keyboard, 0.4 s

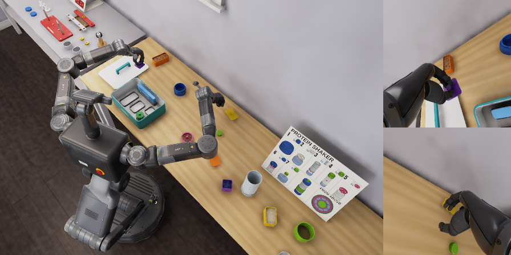R 143 1322 993, -2 100 0, 83 1 56, 41, tips 15 19 124, 24 75 126, 6 74 126, -10 40 66, -21 40 59. L -330 1277 1300, -1 100 1, -61 1 -79, 10, tips 15 -33 124, 24 -57 126, 6 -58 126, -10 -42 56, -22 -42 51. Base. Camera 1435, 0 84 54, 100 0 0

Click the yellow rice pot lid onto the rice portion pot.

R> d85 f29 w5 e19 L> x10 thumb 1 0 0 index -1 1 -1 ring 0 -1 -1
